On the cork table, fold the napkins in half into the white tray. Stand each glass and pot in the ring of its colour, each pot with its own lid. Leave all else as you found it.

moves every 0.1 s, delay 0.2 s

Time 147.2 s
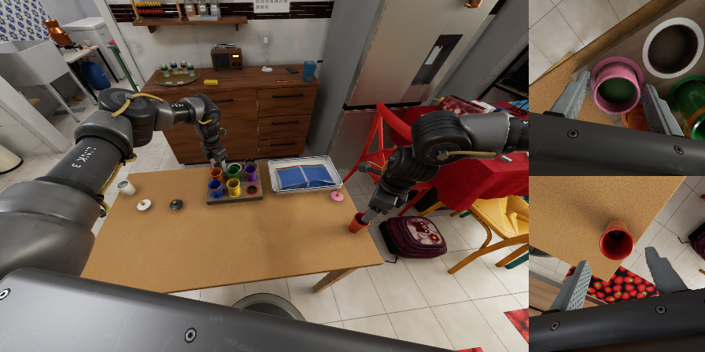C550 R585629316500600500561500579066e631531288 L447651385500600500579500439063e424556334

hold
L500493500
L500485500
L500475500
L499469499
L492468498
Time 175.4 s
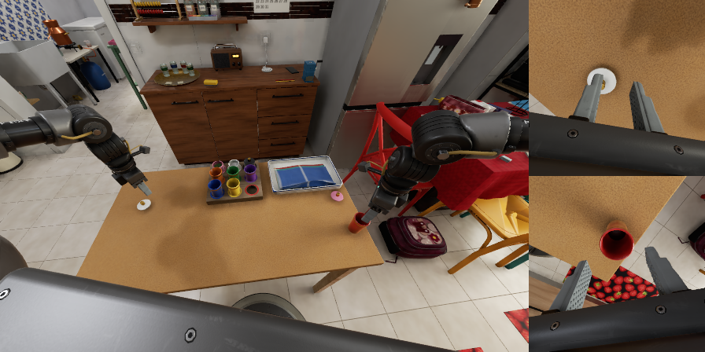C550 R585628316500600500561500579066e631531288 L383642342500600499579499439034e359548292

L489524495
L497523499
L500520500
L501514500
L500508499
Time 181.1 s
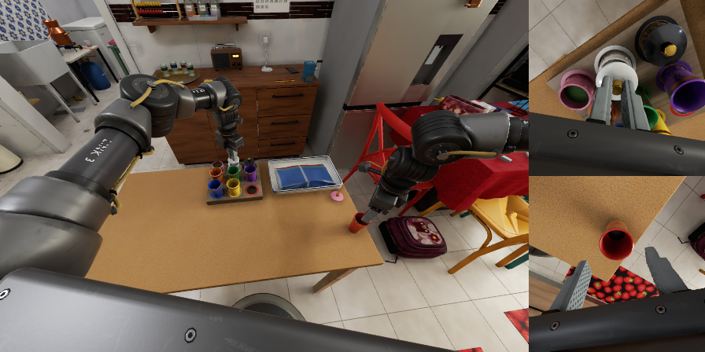C550 R585629316500600500561500579066e631531288 L466639387500600500579500439013e439550335

hold
hold
hold
L498502500
L498503500
L498504500
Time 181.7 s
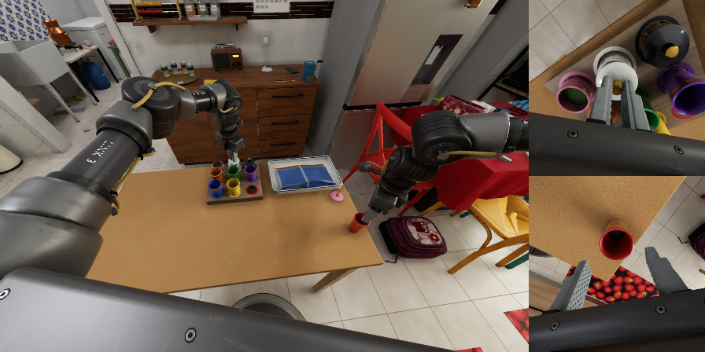C550 R585629316500600500561500579066e631531288 L466640387500600500579500439013e439551335

L499504500
L499505500
L500505500
L500504500
L500504500
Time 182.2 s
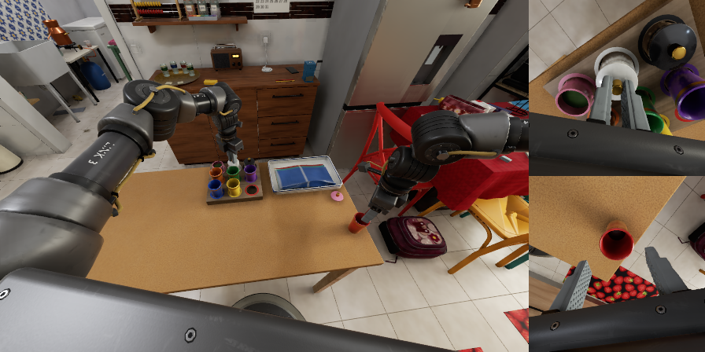C550 R585629316500600500561500579066e631531288 L465642387500600500579500439013e439553335

hold
hold
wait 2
L500501500500500500521
hold
hold
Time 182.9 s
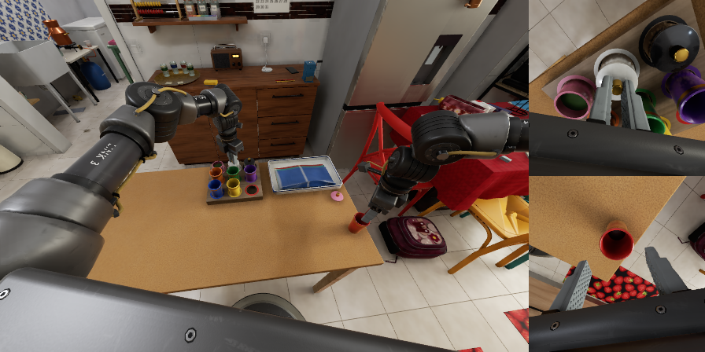C550 R585629316500600500561500579066e631531288 L465643387500600500579500439013e439554335

hold
hold
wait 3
R500501500 L500493500
R500502500 L500485500
R500504500 L500476500e496480500
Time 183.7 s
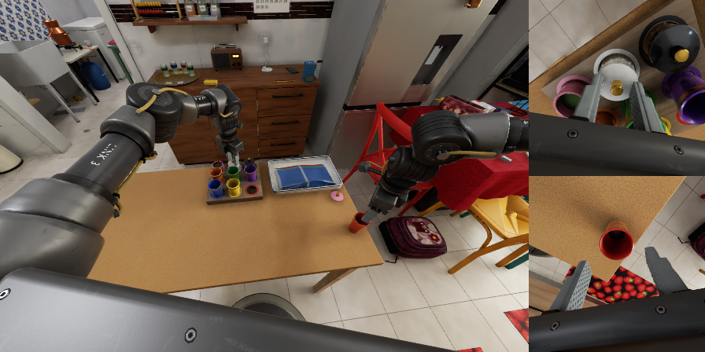C550 R585629316500600500561500579066e631531288 L465643387500600500579500439034e439553335

R500505500 L499470499
R500507500 L496468494
R500509499 L492470488
R500510499 L483478478
R500509500 L476487469e451478491
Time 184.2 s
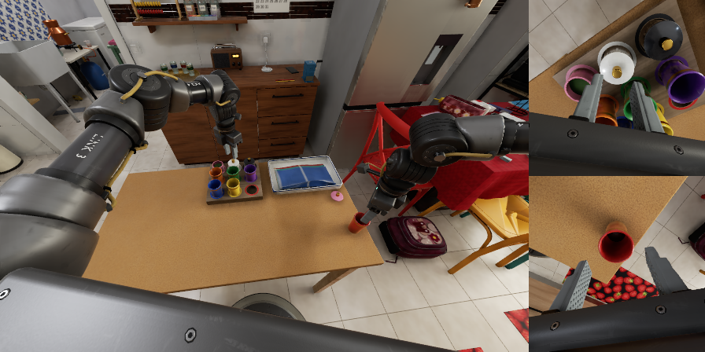C550 R585631317500600500561500579066e631533289 L464629386500600500579500439034e433542334

R499508500 L472493464e448481488
R499508500 L471495461e449487486
R500509500 L472495461e453492485
R501509500 L472495462
R500509500 L472495462
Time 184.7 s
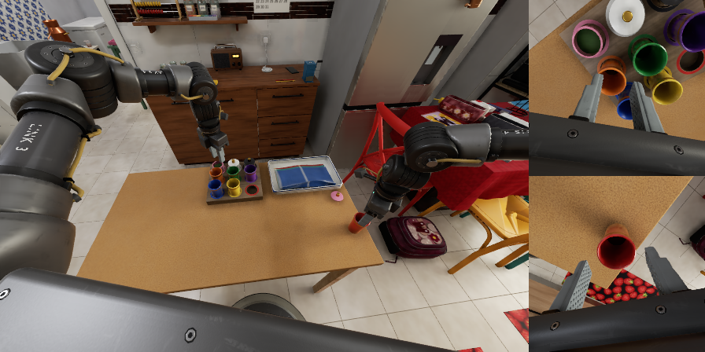C550 R585636317500600500561500579066e631537290 L452624369500600501579500439034e408534328

R500509499 L472495463e462491480
R500508499 L471496463e467487479
R500508500 L471497462e465491477
R500508500 L471498462e464498476
R500508500 L471500463e465502475
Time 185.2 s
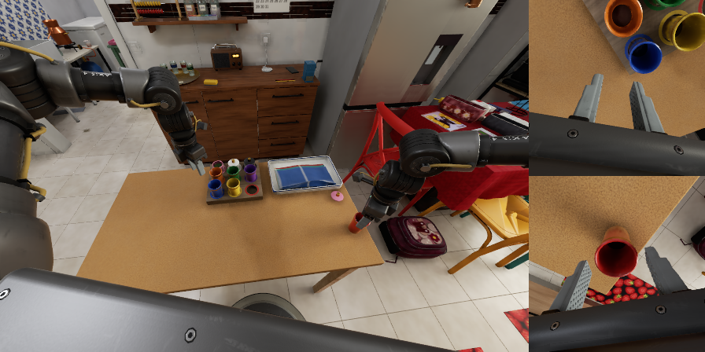C550 R585641316500600500561500579066e630540291 L437621349500600500579500439034e388530317

R500507500 L470500463
R500506500 L471500463
R500506500 L471499463
R500506500 L472500465
R500505499 L477500471
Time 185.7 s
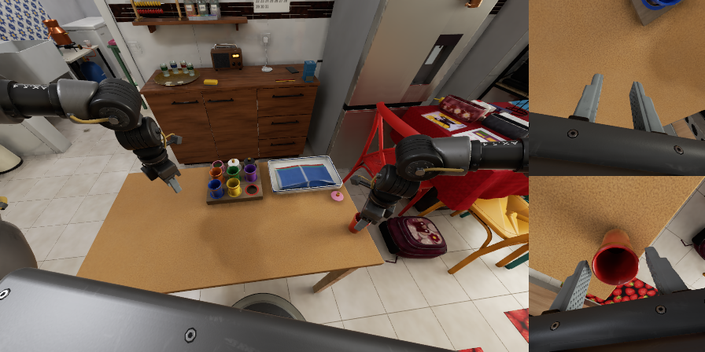C550 R585644317500600500561500579066e630543291 L422621330500600500579500439034e370532302

R500503500 L484501479
L491500489
hold
hold
hold
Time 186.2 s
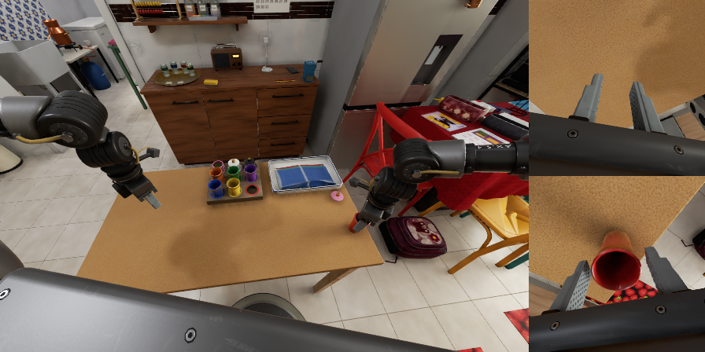C550 R585646317500600500561500579066e630544292 L414621319500600500579500439034e362535293

R500500500
R500500500500500499494
hold
hold
hold
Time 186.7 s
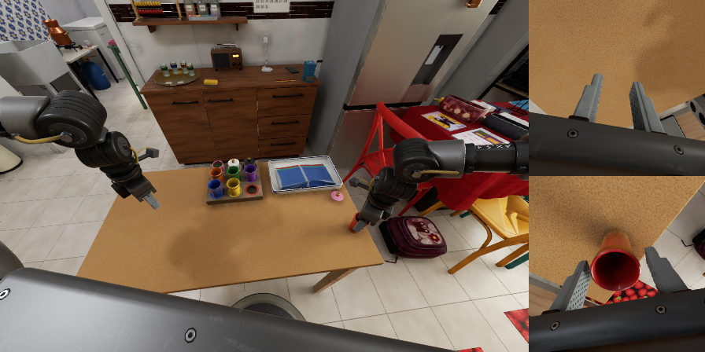C550 R585646317501600500561500579066e629544292 L413621319500600500579500439034e362535293

R500500499
hold
hold
R500500500500500500494
hold
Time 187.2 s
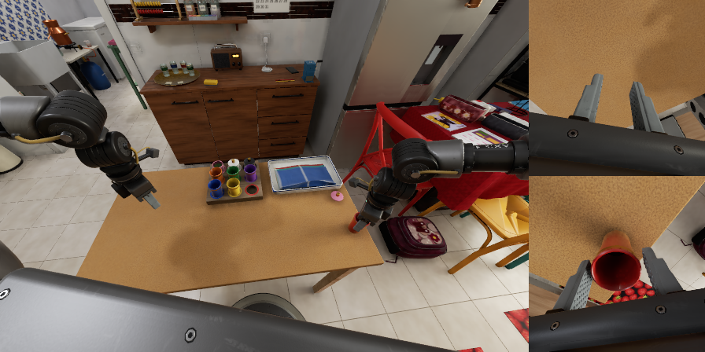C550 R585646317501600500561500579060e630544292 L413621319500600500579500439034e362535293

R500500500500500500494
hold
R500500500500500500494
hold
R500500500500500500494
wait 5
R501500500
hold
hold
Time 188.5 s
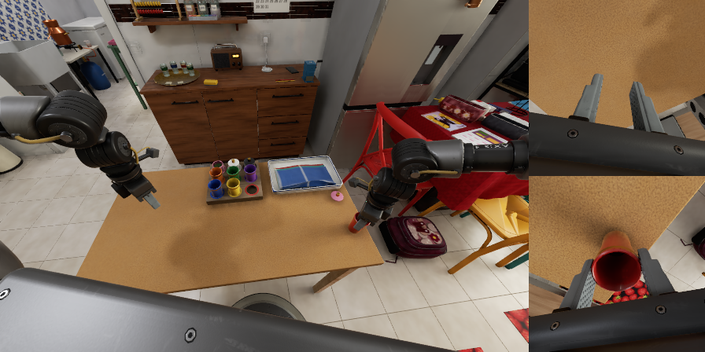C550 R585646317501600500561500579050e629544292 L413621319500600500579500439034e362535293

hold
R500496500
R500492500
R500487500500502500500
R500485500500505500500 L500500499
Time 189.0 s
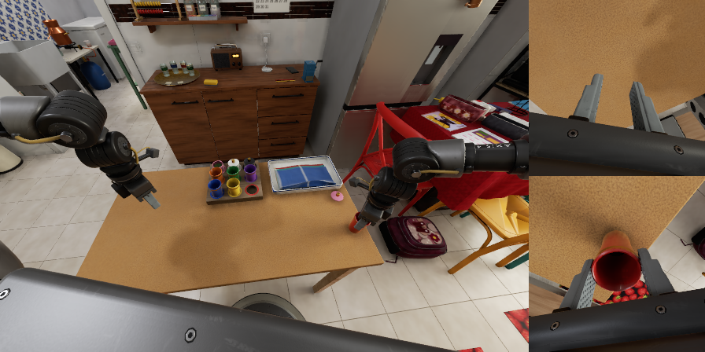C550 R585645317501600500561500579050e630543292 L413621319500600500579500439034e362535293

R499486500500510500500e502488497
R500489500500515500500e501492498
R500492500500517500500e501494498
R500493500500518500500
R500492500500518500500
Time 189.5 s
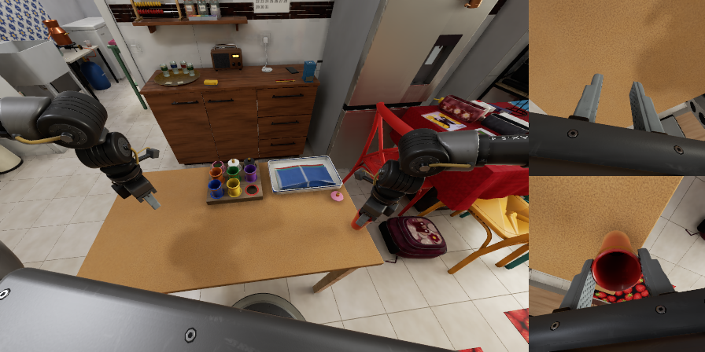C550 R585639317500600500576500566050e630539290 L414621319500600500579500439034e362535293

R500491500500518500500
R499492499500518500500
R500493499500518500500
R500492500500518500500
R500492500500517500500
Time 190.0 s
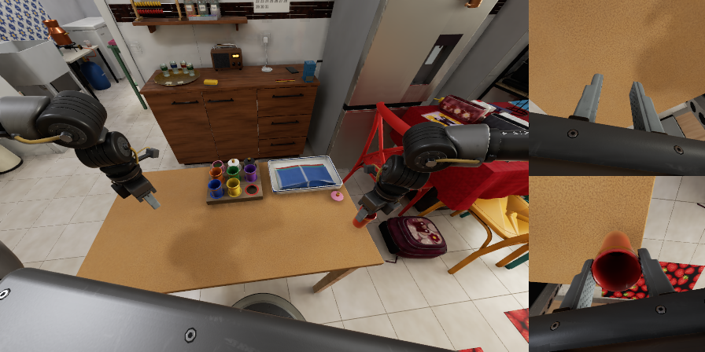C550 R585635317500600500593500538050e631537289 L414621319500600500579500439034e362535293

R500493500500514500500
R500495500500510500500
R500498500500506500500
hold
hold
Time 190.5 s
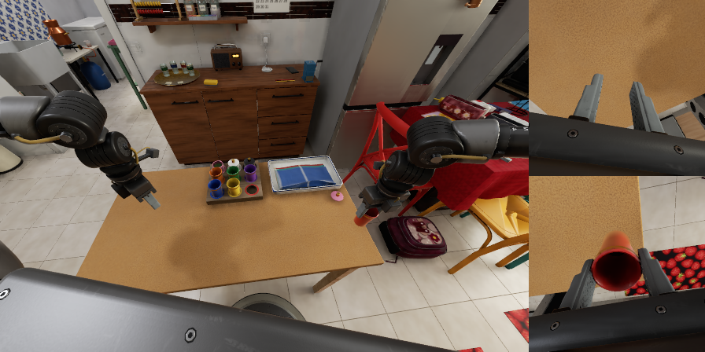C550 R585632317500600500599500516050e632536289 L414621319500600500579500439034e362535293

hold
R500499500 B500500502
B500500510
B500500523
B500500535
B500500545
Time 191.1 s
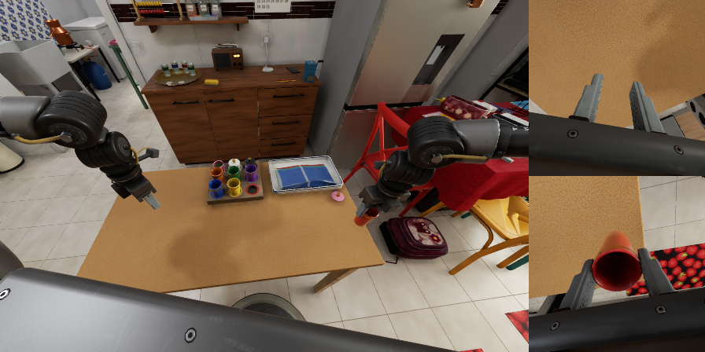C550 R585632317500600500599500516050e630536290 L413621319500600500579500439034e360535291

R498499501 L498500499 B500500554
B500500562
R499500500 L499500499 B500500568
B500500573
B500500576
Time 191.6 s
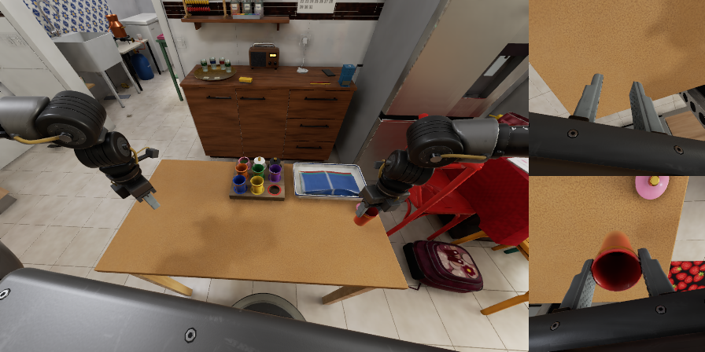C550 R585632317500600500599500516050e629536292 L413621318500600500579500439034e359535289

B500500577
B500500577
R500499500501499500500 B500500574
B500500569
R500499499500500500500 B500500562
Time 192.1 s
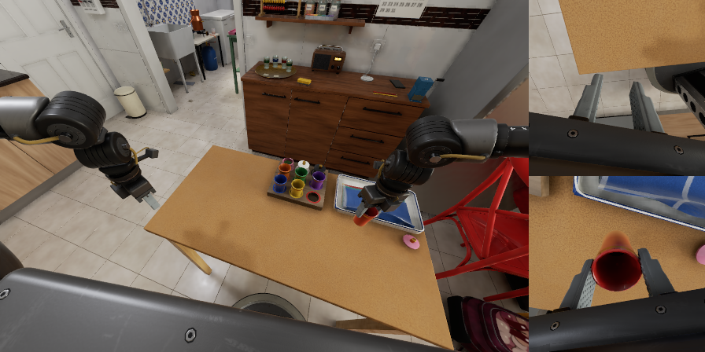C550 R585632317500600500599500516050e629536292 L413621318500600500579500439034e359535288

R501500499 B500500555
B500500546
B500500536
R501500499 L501499500 B500500525
B500500513
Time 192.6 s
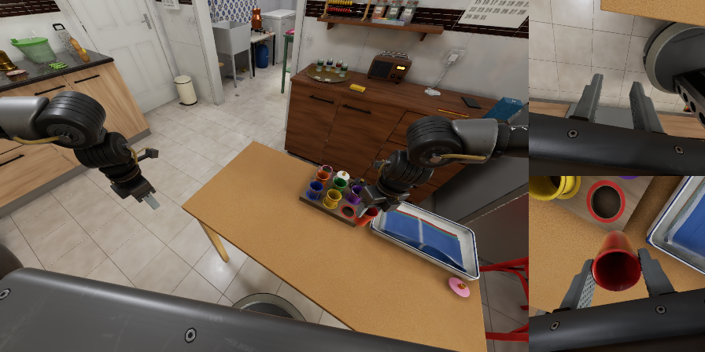C550 R585632317500600500599500517050e631536290 L413621318500600500579500439034e361535291

R502500499 L502499501
hold
L501500500
hold
hold
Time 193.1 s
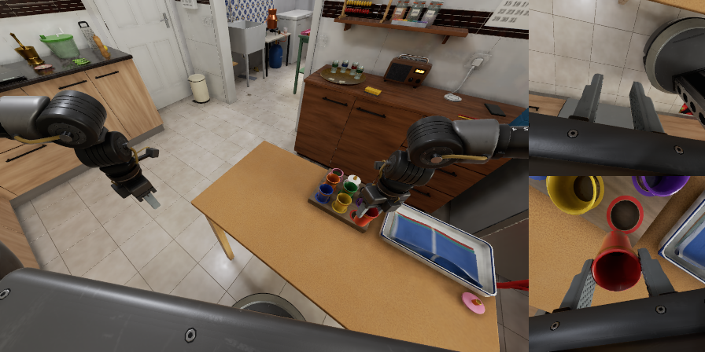C550 R585632317500600500599500516050e631536288 L413621319500600500579500439034e362535293

hold
hold
R503500505
R505500511
R508500517500501500500
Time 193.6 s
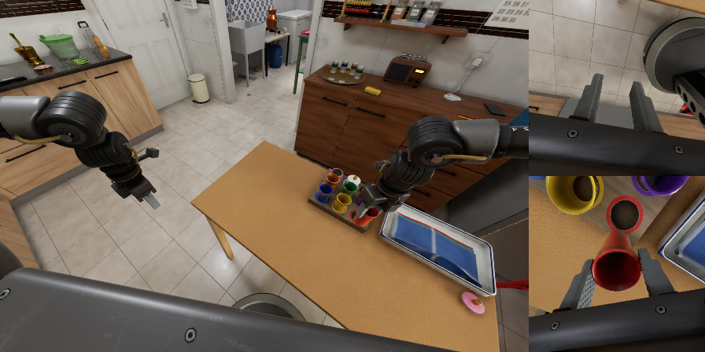C550 R585632317500600500599500517050e632536289 L414621319500600500579500439034e362535293

R509501520
R508507516
R505512510
R502513504
R500510501
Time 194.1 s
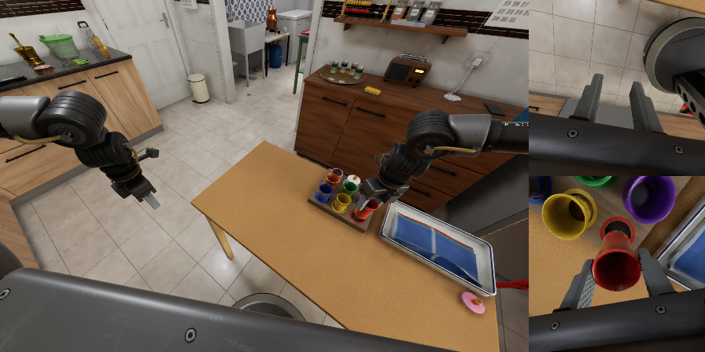C550 R589634325500600499599500516050e631538290 L414621319500600500579500439034e362535293

hold
hold
hold
R500500500
hold
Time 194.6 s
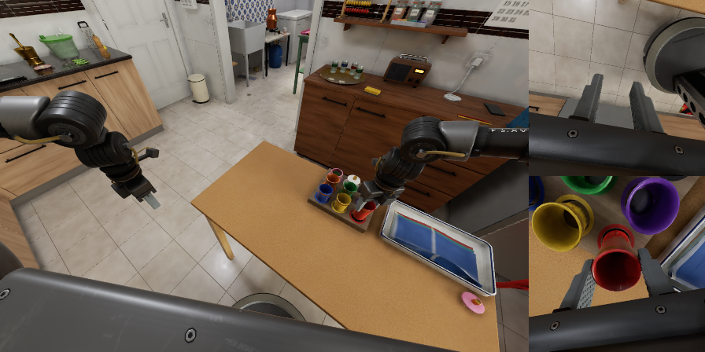C550 R589637326500600500599500516050e630540291 L414621319500600500579500439034e362535293

R499503499
R499505498
R499508498
R500510500
R500511500
R500510500
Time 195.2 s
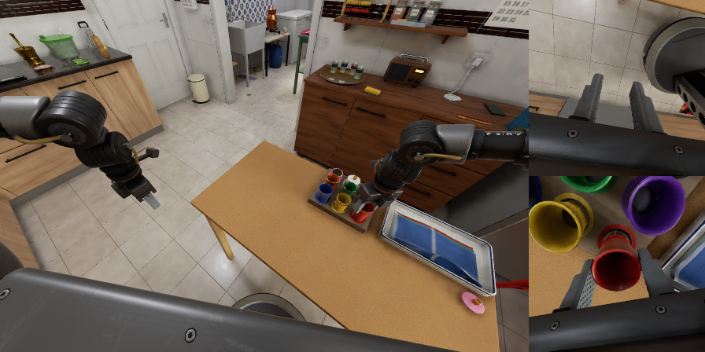C550 R589641325500600500599500516050e630542291 L414621319500600500579500439034e362535293

R500508500
R500505500
R500503500
hold
hold
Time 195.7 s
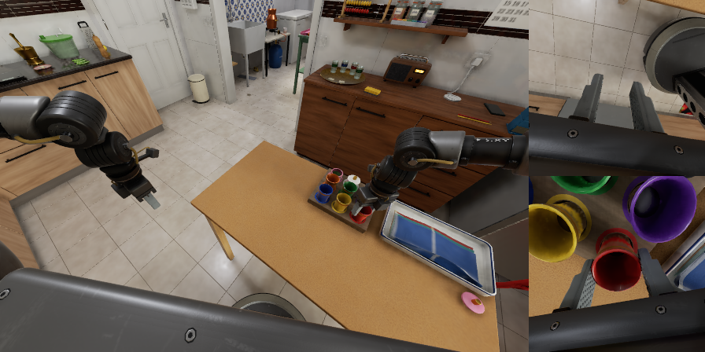C550 R589644325500600500599500516050e630545292 L414621319500600500579500439034e362535293

hold
R500501500500501501516
hold
R500501499500500500500
hold
hold
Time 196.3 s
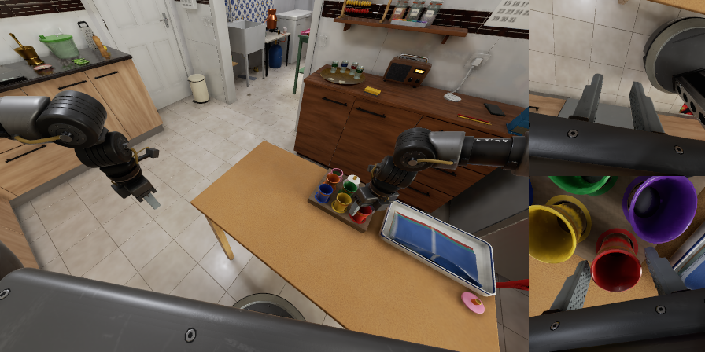C550 R589645325500600500599500515066e630545292 L413621319500600500579500439034e362535293

hold
R500495500
R501489500
R500482500
R500479500e500483497
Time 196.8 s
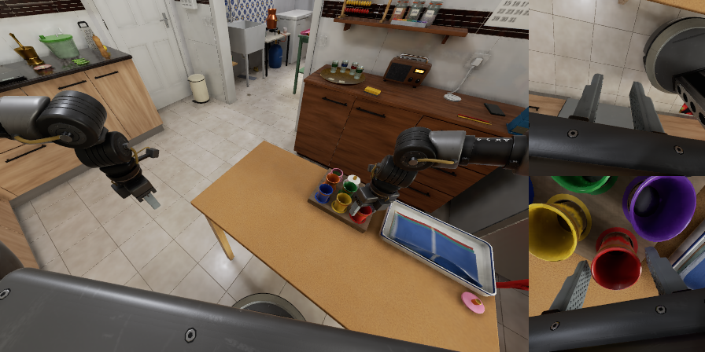C550 R589643325500600500599500515066e630544291 L413621319500600500579500439034e362535293

R500480500
R500485500
hold
R500498500
hold
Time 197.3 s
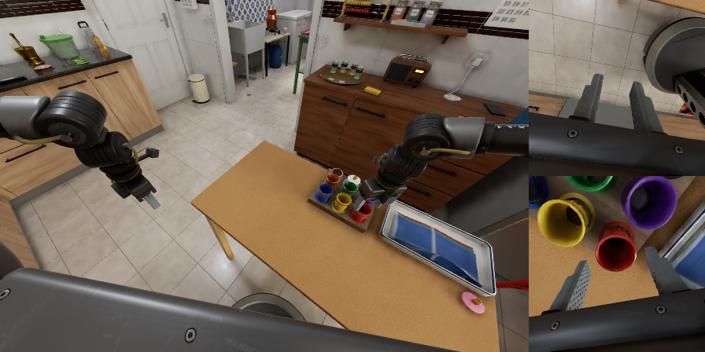C550 R589634325500600500599500515066e630538290 L414621319500600500579500439034e362535293

hold
R506500493500500500494
R514500485
R524501474
R530502467500500500494
R533502464
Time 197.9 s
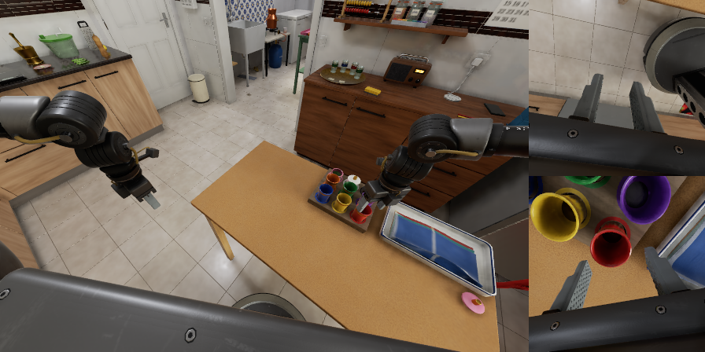C550 R593634321500600500599500515060e636538285 L414621319500600500579500439034e362535293

R532501464500500500494
R531501464
R532502464500500500494e525504456
R533503464
R532503465500500500494
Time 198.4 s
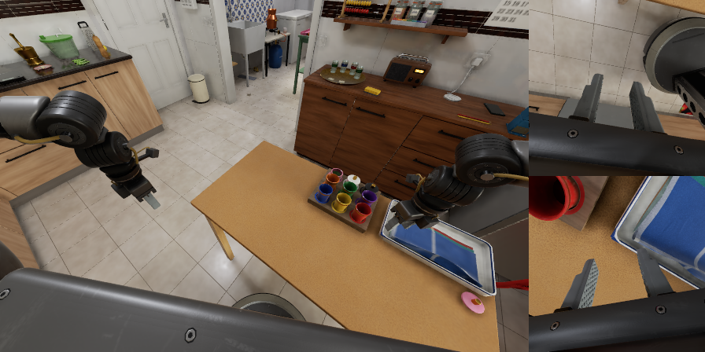C550 R609635303500600500599500515043e651540264 L414621319500600500579500439034e362535293

R532504465
R531505467
R529507469499500500500
R529508471
R529509472
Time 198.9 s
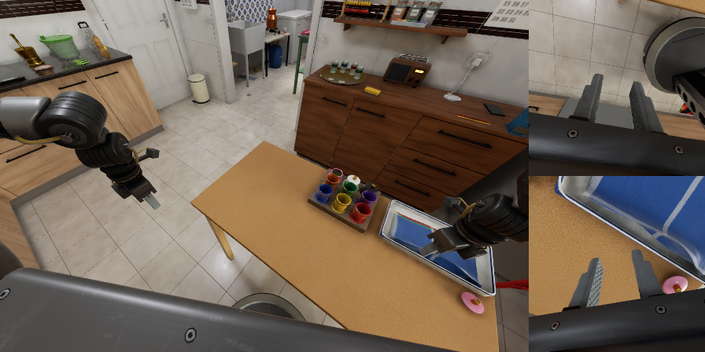C550 R626638285500600501599500515036e660547238 L413621319500600500579500439034e362535293

R528510472500500500497
R528510471500500500497
R529510472
R529510472
R527511473
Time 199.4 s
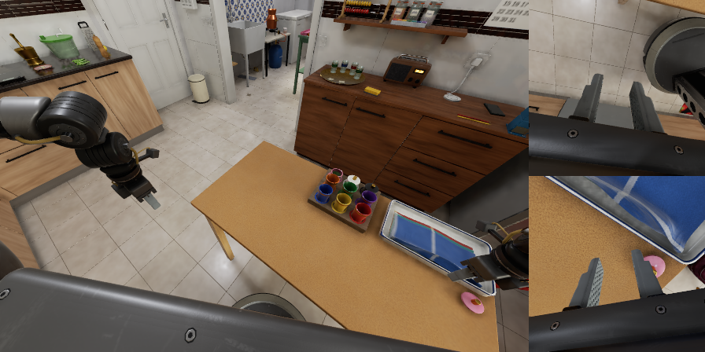C550 R641643271499600500599501515033e662555216 L413621319500600500579500439034e362535293

R521516479e497505477
R514521486500500499500
R507522494
R502519499
R500513500
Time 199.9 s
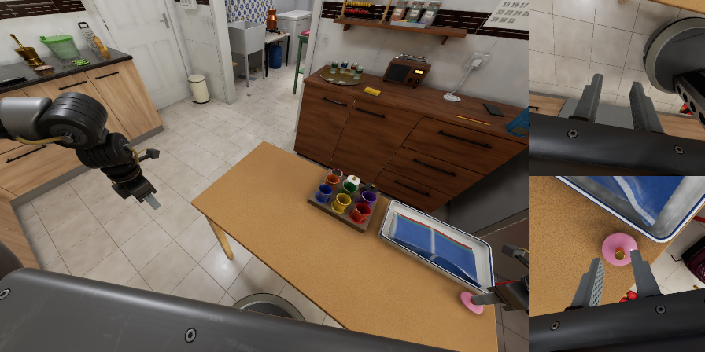C550 R652652260500600500599500515033e661559206 L413622319500600500579500439034e362536293

R500508500
R500504500
hold
hold
hold
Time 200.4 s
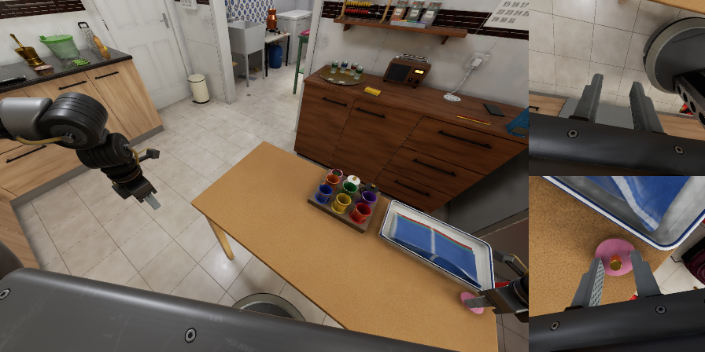C550 R652657260500600500599500515033e661558208 L413622319500600500579500439034e362536293

hold
hold
R499500500
hold
hold
hold
R500499500500500500492
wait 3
R500500500500500500492
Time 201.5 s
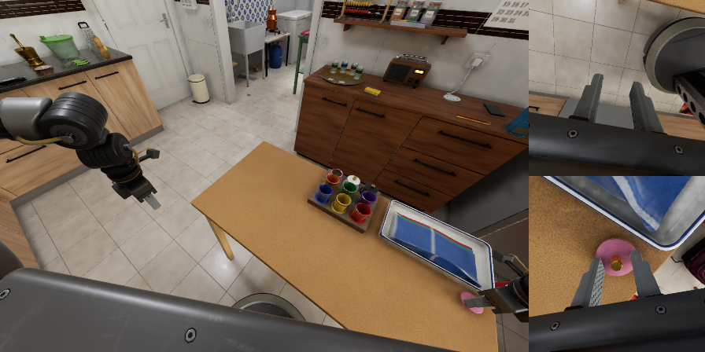C550 R652657260500600500599500515025e661558208 L413622319500600500579500439034e362536293

hold
R500500500500500500493
hold
R500500500500500500495
hold
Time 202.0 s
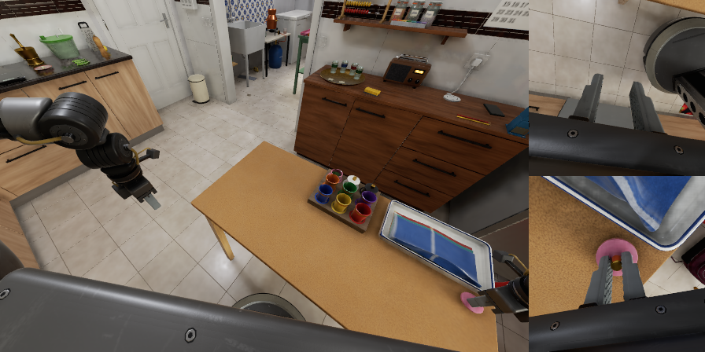C550 R652657260500600500599500515013e661558208 L414622319500600500579500439034e362536293

R500500500500500500495
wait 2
R500494500
R500488500
R500480500
R499475501
R494473509
R488475519
